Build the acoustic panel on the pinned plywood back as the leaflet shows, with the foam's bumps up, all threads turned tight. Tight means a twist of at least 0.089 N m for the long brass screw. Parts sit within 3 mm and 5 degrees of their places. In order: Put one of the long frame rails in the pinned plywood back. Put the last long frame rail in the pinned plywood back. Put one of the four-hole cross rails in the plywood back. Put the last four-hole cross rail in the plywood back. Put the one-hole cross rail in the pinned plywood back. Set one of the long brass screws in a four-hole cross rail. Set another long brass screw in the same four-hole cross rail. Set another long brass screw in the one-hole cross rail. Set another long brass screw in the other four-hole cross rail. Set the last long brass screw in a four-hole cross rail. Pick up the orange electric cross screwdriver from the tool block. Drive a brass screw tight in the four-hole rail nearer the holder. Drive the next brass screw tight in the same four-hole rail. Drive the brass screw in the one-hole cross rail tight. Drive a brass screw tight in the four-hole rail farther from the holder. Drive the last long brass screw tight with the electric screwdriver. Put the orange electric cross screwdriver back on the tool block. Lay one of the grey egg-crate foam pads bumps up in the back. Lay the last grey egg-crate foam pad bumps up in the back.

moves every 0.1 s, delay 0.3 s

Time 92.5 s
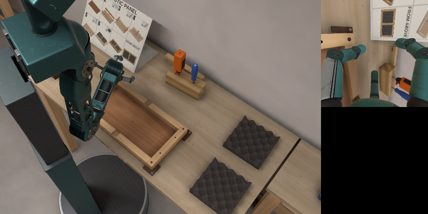C557 R456809505528566569579443523080t500471653i549528652m448530653e424791419

R512498504494485476500
R513496506493486476500
R514496508492486476500
R515496509490486476500
R516495510488486477500
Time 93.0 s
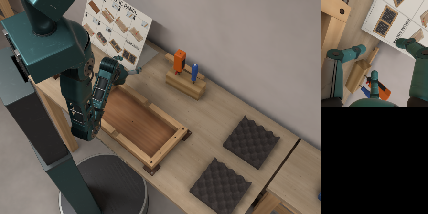C557 R463807507534557575535419546080t500471653i549528652m448530653e426791419

R518494512486486478500
R519494515485487479500
R520493517483487481500
R521492519481486483500
R523491520479486485500
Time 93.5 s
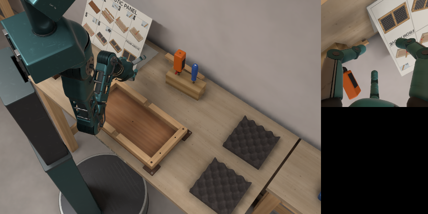C557 R472805512538556573484426565080t500471653i549528652m448530653e430792427

R524490520478486486500
R525488520478485488500
R526486519478484490500
R528483517478483493500
R531481516478482496500
